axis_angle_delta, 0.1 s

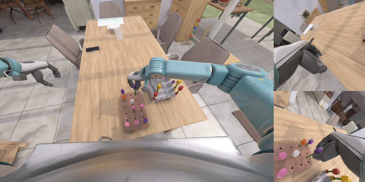R 436 0 217, 0 0 -100, 60 80 0, 20, tips 16 29 125, 20 64 126, 3 64 126. L 419 401 318, 0 0 -100, -99 10 0, 41, tips 15 -19 124, 21 -75 126, 4 -75 125. Base. Head -2 57. Camera 113 -2 671, 54 -2 -84, -4 -100 0

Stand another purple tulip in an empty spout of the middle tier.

right position: 0.8 -3.2 4.0; rotation: -0.08 0.99 0.07 0.2; gripper: 0.5; thumb: 0.0 1.3 -0.3; index: 0.0 -0.7 -0.2; middle: 0.1 -0.5 -0.2
left position: 0.0 0.0 0.0; gripper: 4.2; thumb: 0.0 0.0 0.0; index: 0.0 -0.1 0.0; middle: 0.0 -0.1 0.0
base: 0.0 0.0 0.0
